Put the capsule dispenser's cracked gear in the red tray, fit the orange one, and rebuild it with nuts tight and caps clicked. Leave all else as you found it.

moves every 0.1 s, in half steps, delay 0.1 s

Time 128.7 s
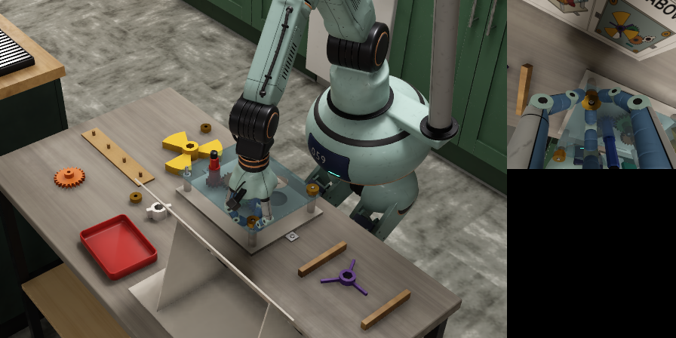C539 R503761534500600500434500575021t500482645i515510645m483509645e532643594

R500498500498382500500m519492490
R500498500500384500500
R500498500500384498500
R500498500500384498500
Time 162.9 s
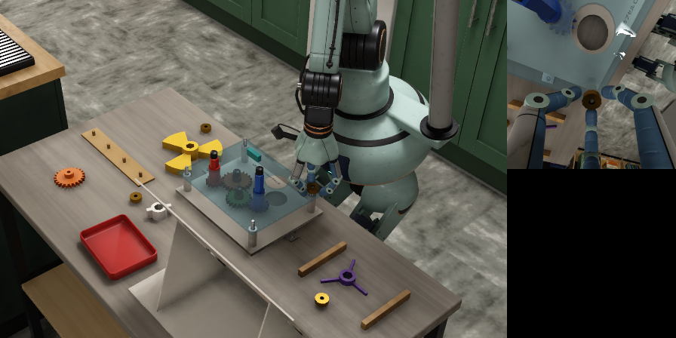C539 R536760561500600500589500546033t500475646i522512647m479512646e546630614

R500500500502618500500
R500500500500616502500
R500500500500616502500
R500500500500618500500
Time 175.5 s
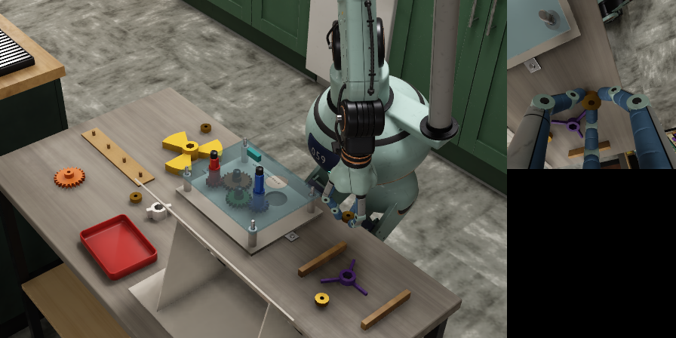C539 R557765537500600501592500460021t500482647i517509646m484510646e551638594

R559538432498600502500
R546534447498580500500
R531532464498556500500
R515528483498528498500
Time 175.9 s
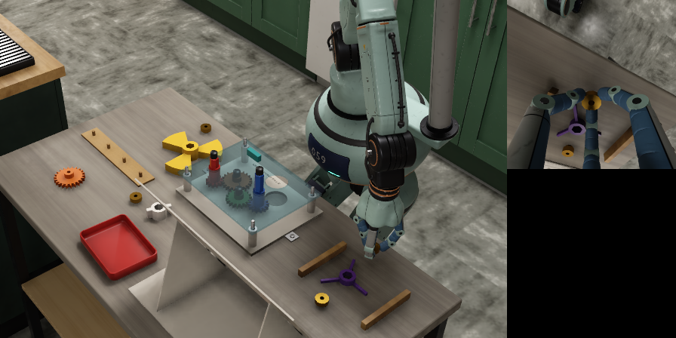C539 R567772526499600501556501417021t500482646i517509646m484510646e555644583

R504524494498508498500
R500514500t500509496i489493495m512493494
R500504502500500500500t500508497i491495496m510494495
Rt500508496m511493494
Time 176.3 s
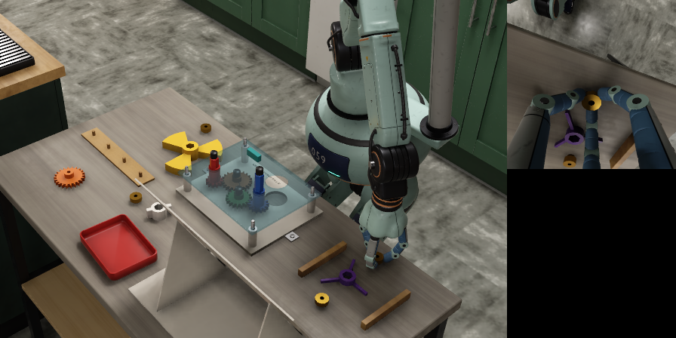C539 R568776524500600500550500413022t500482646i517509647m484510646e556648579

Rm510494495
Rt500506497i493496497m508495496
Rt500502499i498499499m503498499
Rt500499500i501501500m499501500
Rt500497500i503502500m497502500
Rt500495500i504502500m496503500
Rt500492500i506504500m493504500
Rt500494500i506505500m494503500
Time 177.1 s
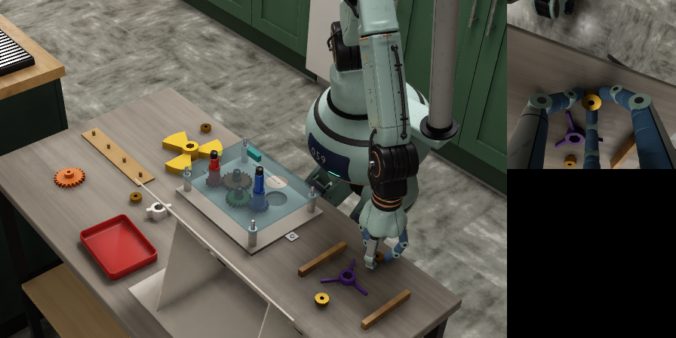C539 R568776525500600500550500413028t500478646i519510647m481512646e556647579

Rt500497500i505505500m494502500
Ri504503500
Ri500501500
Ri499499500
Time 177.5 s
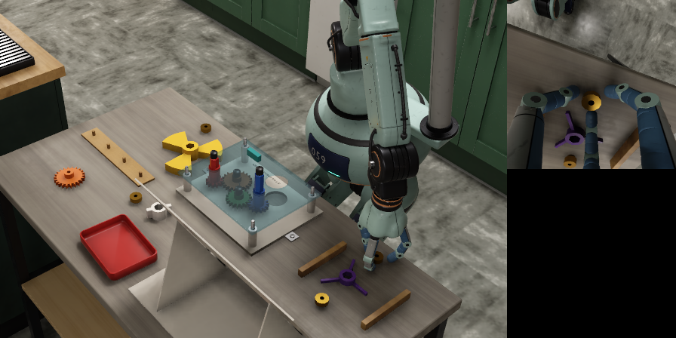C539 R568776525500600500550500413041t500472647i525515646m475514646e556647579

Rm499500501
hold
R500498500i499499500
R500484500m500500501
R500468500500504500500t500493500i505503500m495503500
R496444502500520500500t500481500i516509500m485509499
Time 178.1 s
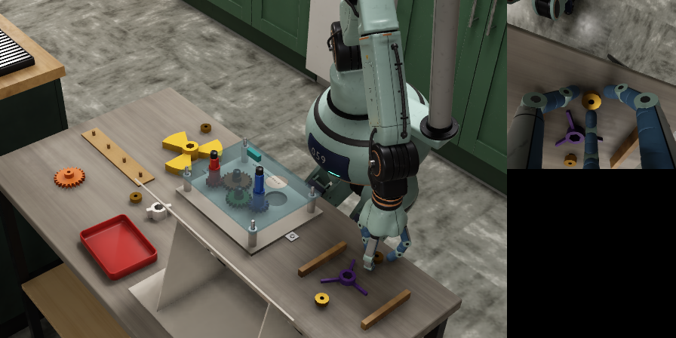C539 R568774525500600500549500413041t500472647i524514646m474514647e556646581

R492426503500540500500t500471500i526515500m476515499
R481416513500558500500t500465500i532518500m469518500
R466412522500568500500t500463500i534520500m467519500
R447424534502572500500t500475499
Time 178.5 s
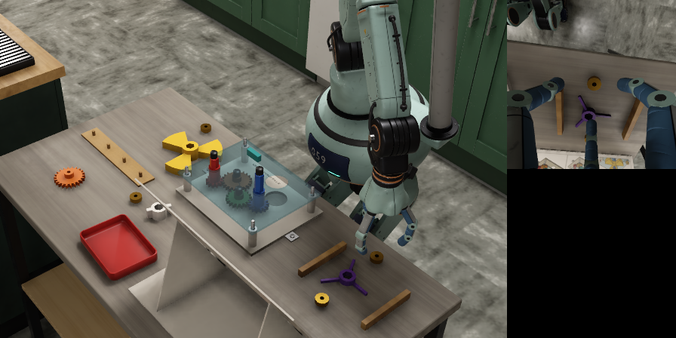C539 R565757527500600499517499401107t500438647i553530648m447531648e553637594

R433444543502570500500t500487499
R422464548502566502500t500496499
R416478552502562502500t500499500
R414488554500558500500
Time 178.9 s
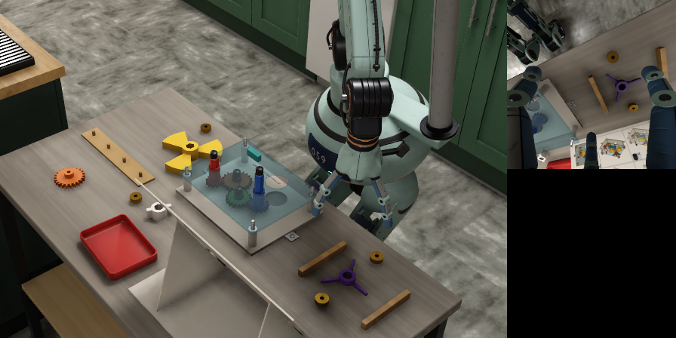C539 R552747535500600500471500404142t500418647i571541647m429541647e550632605

R414490554500556500500
R416490554502554502500
R416490554502556502500
R416490554502556502500
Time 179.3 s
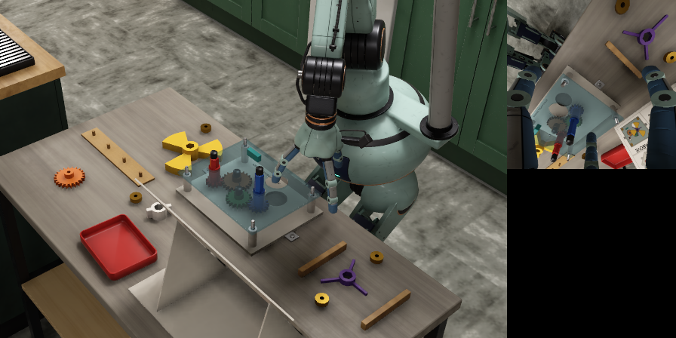C539 R531744549501600500429500430142t500418647i571541647m429541647e547629617

R414490554502556502500
R414490554502556502500
R416490554500554502500
R414490554500554502500
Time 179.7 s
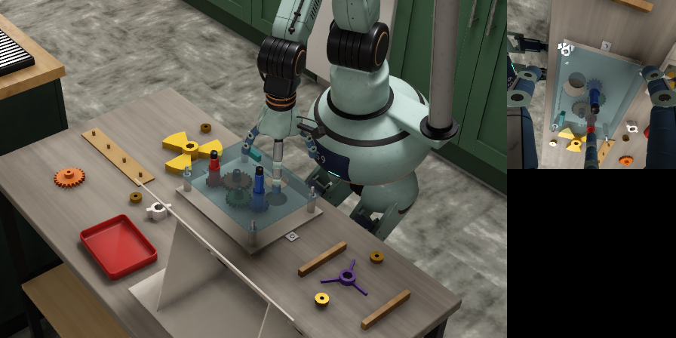C539 R514742560501600500408500462142t500418647i571541647m429541647e546628621

R416490554502554500500
R418494550502552500500
R429504543502546502500
R450528530502534502500
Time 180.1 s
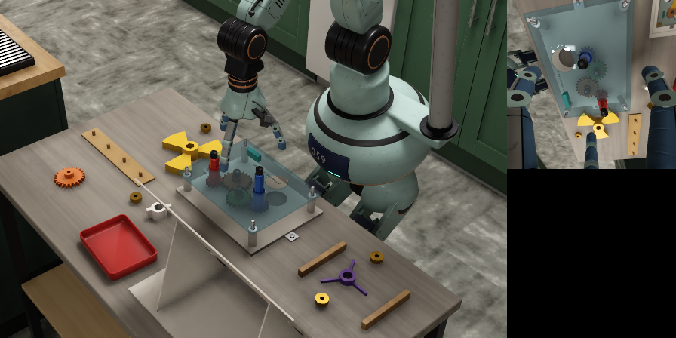C539 R495740572501600499400501502142t500418647i571541647m429541647e544628623

R471548518502520502500
R487550507
R496542502
R502524500
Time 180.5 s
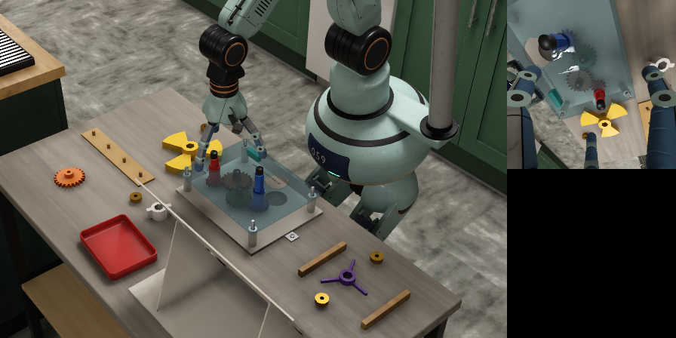C539 R488748576500600500402500520142t500418647i571541647m429541647e539630619

hold
hold
hold
hold
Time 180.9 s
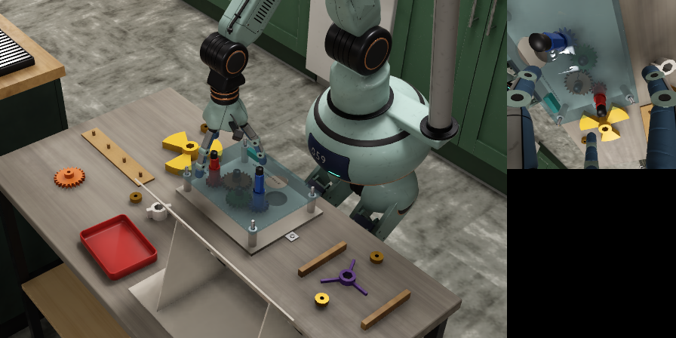C539 R488751576500600500402500519142t500418647i571541647m429541647e537631618

Rt500495498i504502498m496503498
Rt500486492i512507492m488507492
Rt500478485i520511486m480512486
Rt500478483i520512484m480512484
Ri514508488m486508488
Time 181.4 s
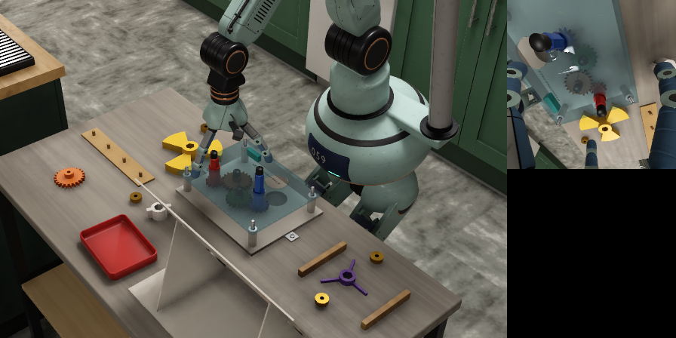C539 R488751576500600500402500519142t500397633i588551635m412551635e537631618

hold
hold
hold
R498514500i500499500m500500501
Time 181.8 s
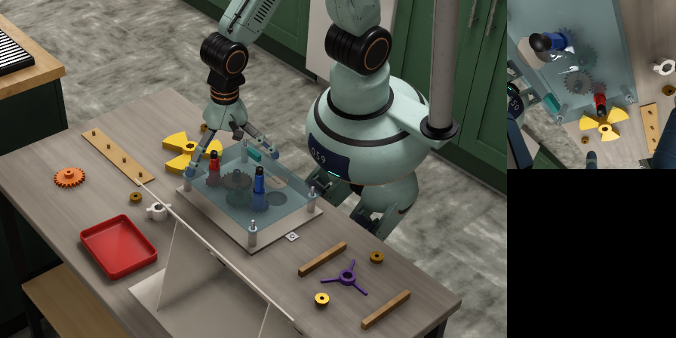C539 R488751576500600500402500519142t500391627i594555629m406555629e537631618

R498530500t500504502i495497504m505497504
R498542500t500503502i498499501m502498502
R498546500t500505503i494497505m506497504
R500544500t500501501i501501499m499501499
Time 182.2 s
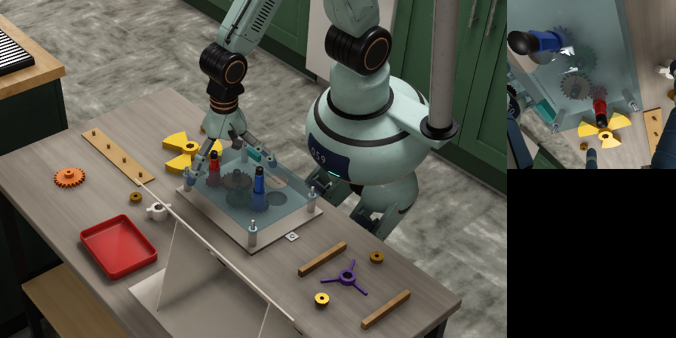C539 R487758576500600500402500519142t500394629i591553632m408553632e534632616

R502538500
R500532500
R500526500
R500516500
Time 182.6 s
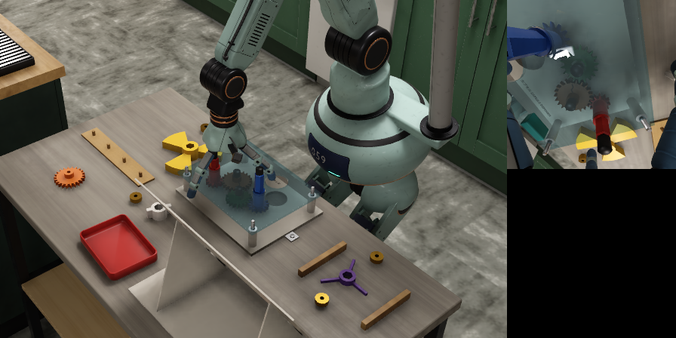C539 R487766576500600500402500519142t500395630i592553631m408554631e529636611

hold
hold
Rt500506505i494496504m504497502
Rt500512510i489493509m510494507
Rt500512509i489494508m510494507
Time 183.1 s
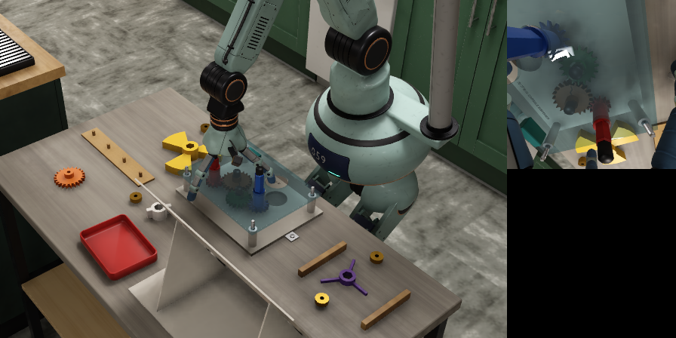C539 R487768576500600500402500519142t500396631i591553632m409553632e528637611

Rt500511508i491495507m510494507
Rt500511507i488493508m511493508
Rt500506504i489494507m510494507
Rt500496497i490494505m506497504
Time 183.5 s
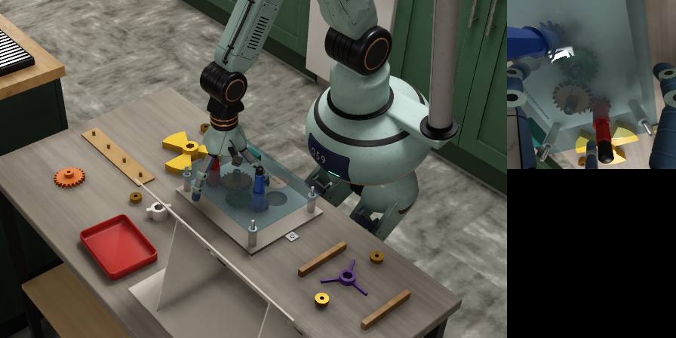C539 R488768576500600500402500519142t500409641i578545641m421546641e528637611

Rt500504501i495497502m506497503
Rt500512505i487492505m515491506
Rt500521507i480489506m522487507
Rt500519507m521486507
Ri481489506
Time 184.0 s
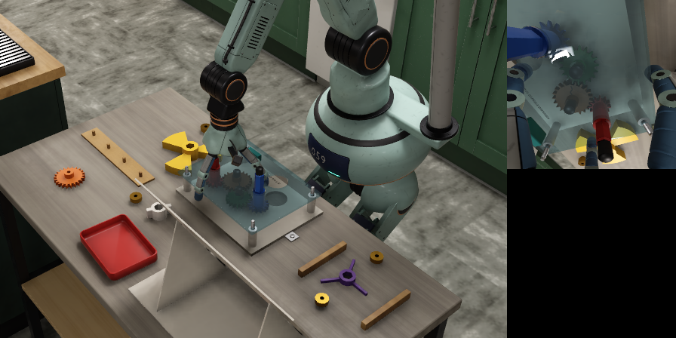C539 R487767576500600500402500519142t500411642i573542644m425544643e528636611

Rt500517506m519485507
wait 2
R500484500
R500466500i483488506m518485507
R500452500
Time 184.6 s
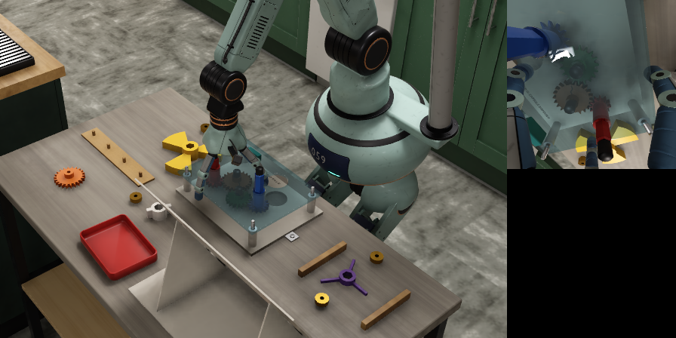C539 R487766576500600500402500519142t500411642i572542644m425544642e529636611

R500446500
R500440500t500518506m518484507
R500440500
R500442500
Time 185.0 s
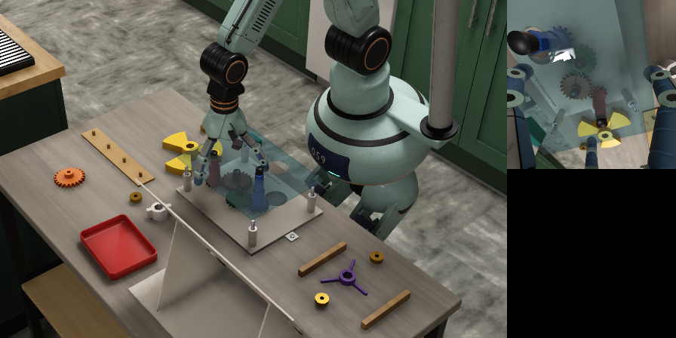C539 R487755576499600500402499519142t500411642i572542644m424544642e535632616

R500442498
R504432496t499518506i484488505m517483507
R509426489
R524438472
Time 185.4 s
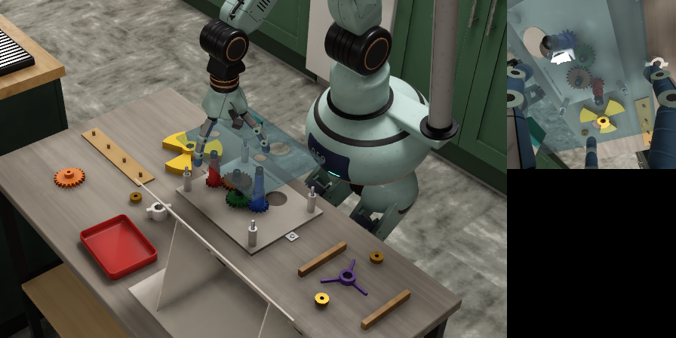C539 R488739576499600500402499519142t500411642i572541645m424543642e544628623

R540458453
R551488438t499519507i486488505
R561516428
R564530424t499520507
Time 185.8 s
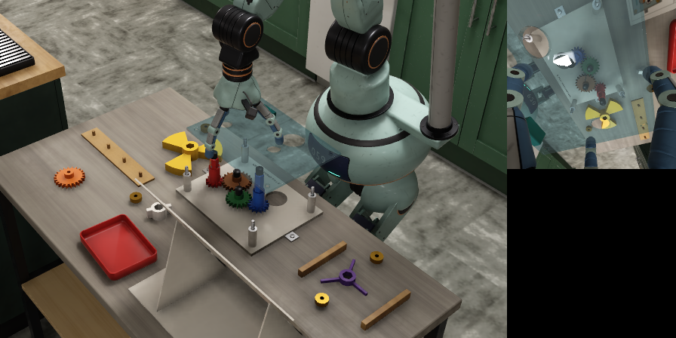C539 R497733564499600501402499519142t500410642i571541645m423543642e545628622

R564534424
R566534425t499520507i487489505m517483507
R566534423t499520507
R564534424t499520507i488489505
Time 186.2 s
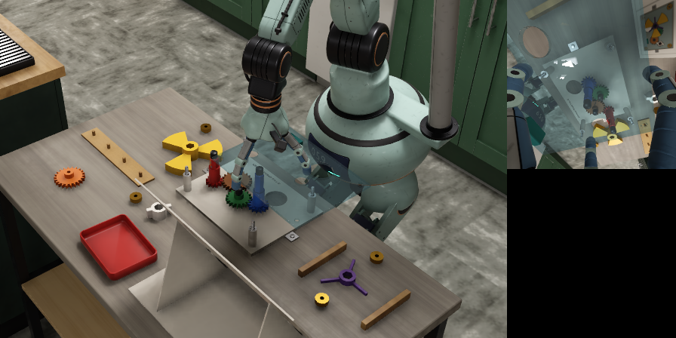C539 R510740549499600501402499519142t500410642i571541645m423543642e543630615

R564534424t498521507
R566534423t498521507
R566534425t498521507i488489505
R563538426t498521507
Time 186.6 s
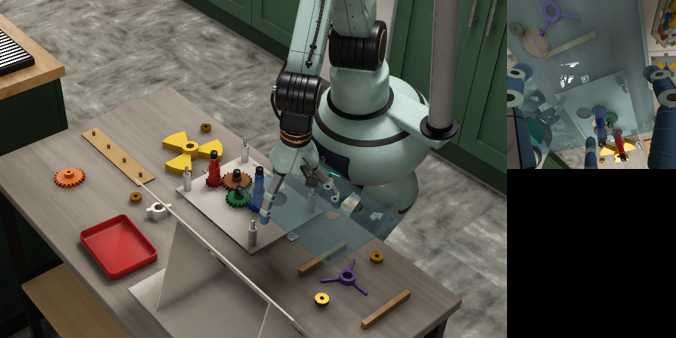C539 R524747533499600501402499519142t500410642i572541645m423542642e542635601

R559544430t498521507
R548554443t498521507i489489505
R535562458t498521507
R522566474t498521507
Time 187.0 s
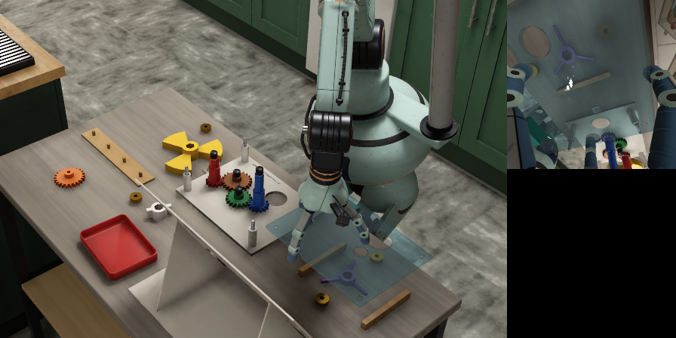C539 R537757518500600501402499519142t500410642i572541645m423542642e545643587

R511564485t498522507
R504554494t498522507i489489504
R502538498t498522507i490489504
R500528500t498522507
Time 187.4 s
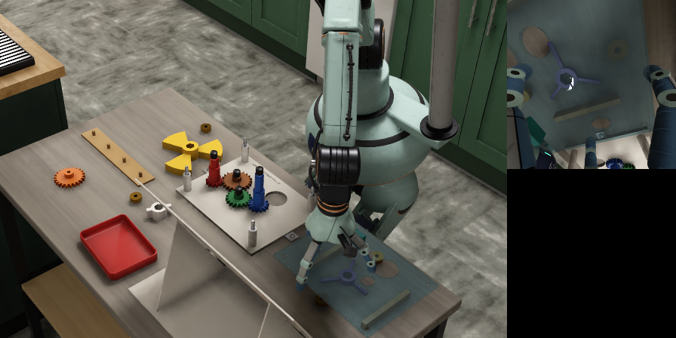C539 R540771513500600500402500519142t500410642i572541645m423543642e545651578

R500520500t498522507i490490504
R500512502t498522507
Rt498522507m516482507
Rt498522507i491490504
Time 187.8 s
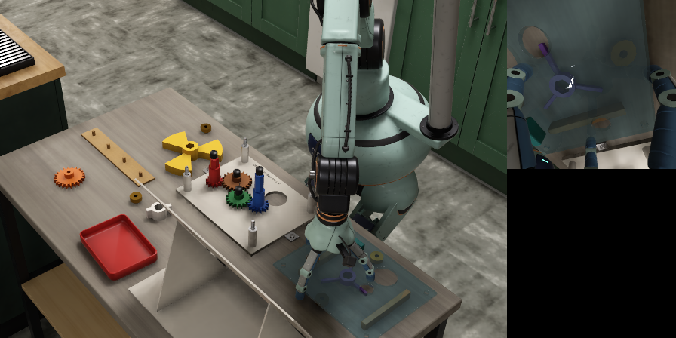C539 R540776513500600500402500519142t500410642i573541644m424543642e544653576

Rt498522507
R500500500t498517506i493493503m513488506
Rt499505502i498498501m504496502
R500500500t500499499i501500500m499500499
R500500500500500502500t500497498i502501500m497501498
Rt500496497i504502499m495502497
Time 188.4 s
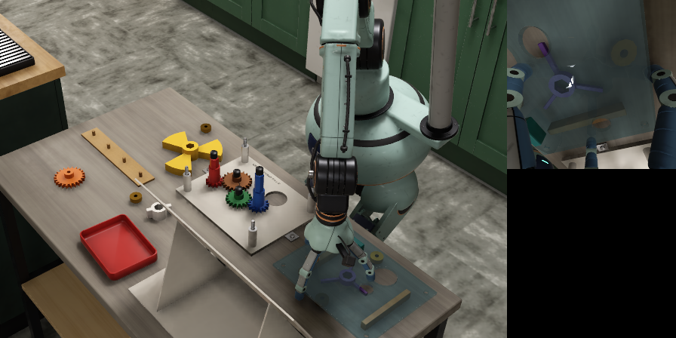C539 R540776514501600500402501519142t500409641i574542644m423544642e544653576

R500498500t500485488i519511485m482510487
Rt500484487i517511486m483510487
Rt500492493i512508490m490506493
Rt500499500i503502497m501500500
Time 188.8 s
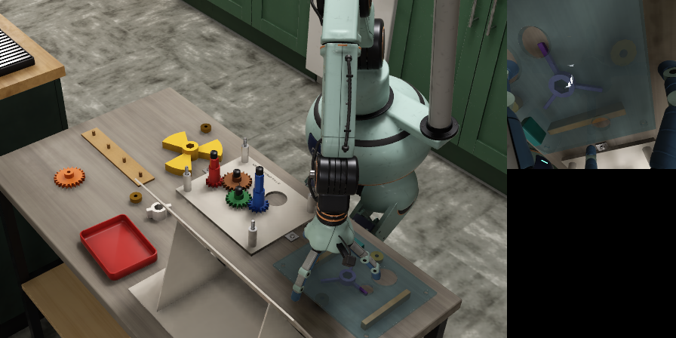C539 R540776513500600500402500519142t500396631i588550635m409552632e544653576

Rt500503503
hold
Ri501501499
Ri501501499
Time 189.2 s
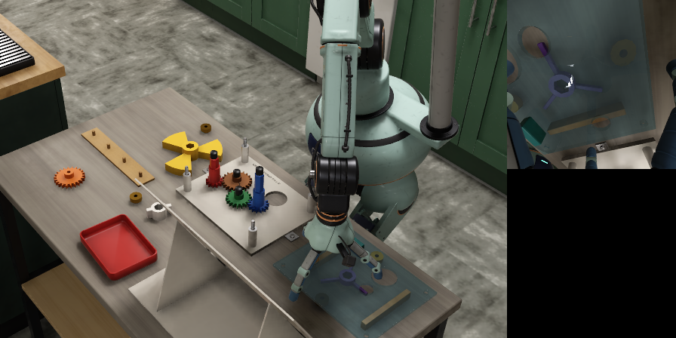C539 R540776513500600500402500519142t500396631i589552633m411551633e544653576

hold
Rm499501499
R500498500
R500482500
R500466500
R500454500
R498448502500496500500t500506505i495497504m506497504
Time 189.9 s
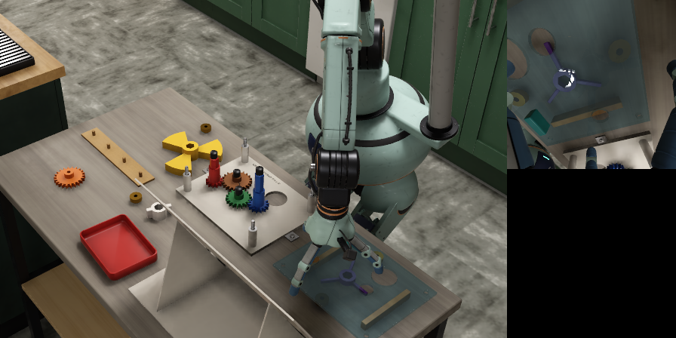C539 R540771514500600500402500519142t500396631i589552633m410552633e545651578

R493446512500478500500t500512509i489494508m511494508
R482450525500456500500t500512509i490494508m511494508
R464466550502442498500t500511508i490494508m511494509
R451480573502434498500t500510506i490494507m509495507
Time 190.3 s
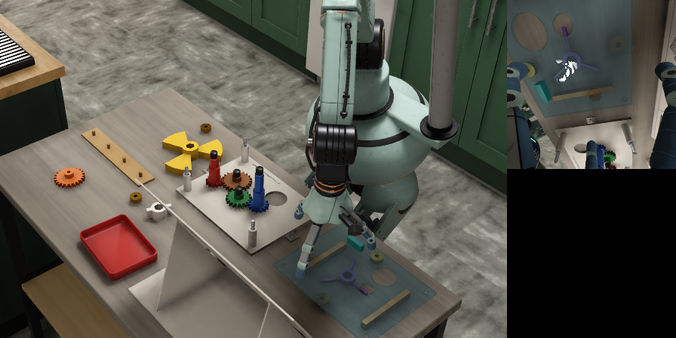C539 R537760518500600499400500496142t500408640i581547640m420546640e545645585

R444484584500430500500t500509506i489494506m510494506
R444484586500430500500t500509503i489494503m512493503
R441486588500426500500t500507502i491495502m511494502
R441486588502426500500t500507500i489493500m511494500
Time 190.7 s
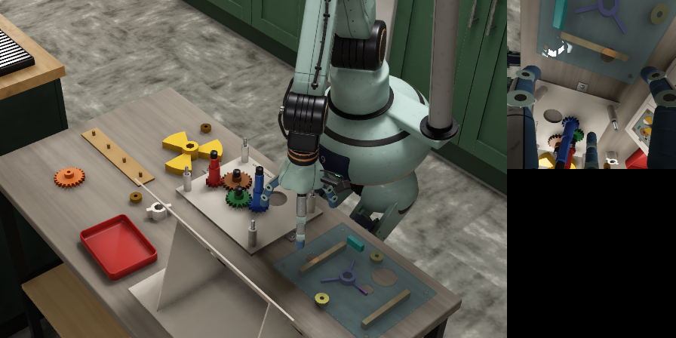C539 R525756536500600499416500446142t500419647i568539646m433539647e542637598

R441486588502426500500i489494500m510494500
R441486588502428500500t500505500i490494500m509494500
R439484588502426500500t500510500i490494500m509494500
R439484588500426500500t500510500i489494500m510494500
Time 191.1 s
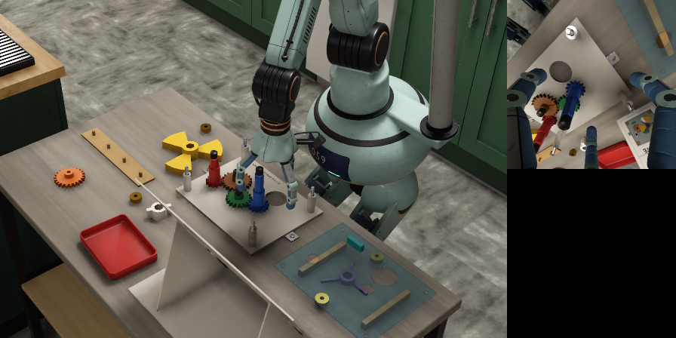C539 R512753556500600499458500409118t500427647i555532647m445532647e541632611

R441486588500428500500t500510500i490494500m510495500
R442486586502428500500t500509500i489494500m510495500
R446488576502434500500t500509500i489494500m510494500
R455490567502444500500t500509500i490494500m510494500
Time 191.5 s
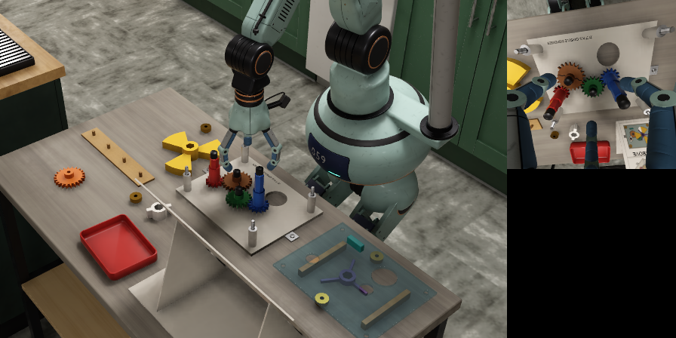C539 R499750575501600499512499401091t500440647i543525647m457525647e543629621

R471500542502466502500t500509500i490494500m510494500
R485510519502482502500t500510500i490494500m511494500
R496510506t500510500i490494500m511494500
Rt500512500i490494500m511493500
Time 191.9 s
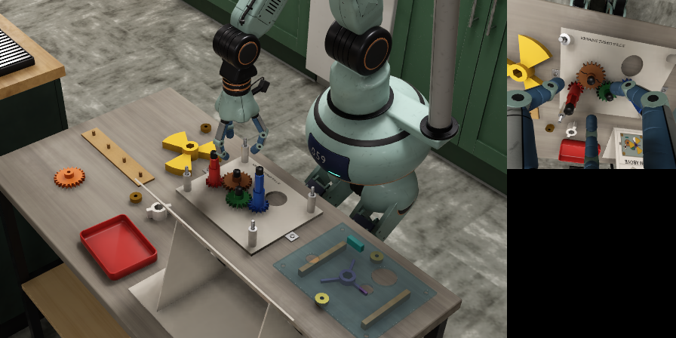C539 R494750583500600500534500406061t500453647i529517647m470517647e543628623

Rt500512500i491495500m510494500
R500500500t500512500i495497500m505497500
Rt500513500i496498500m504498500
Rt500513500
